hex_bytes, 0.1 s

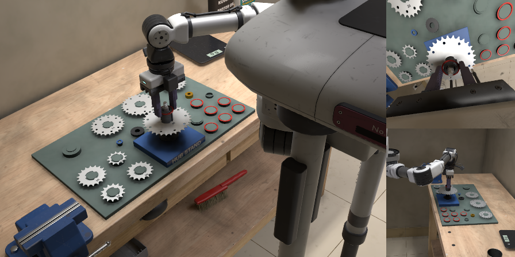R -113 702 989, -1 100 -1, 76 1 65, 41. Base. Camera 840, -3 62 79, 100 6 0

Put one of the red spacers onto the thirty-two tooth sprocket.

80080181A800800800CBB800800800
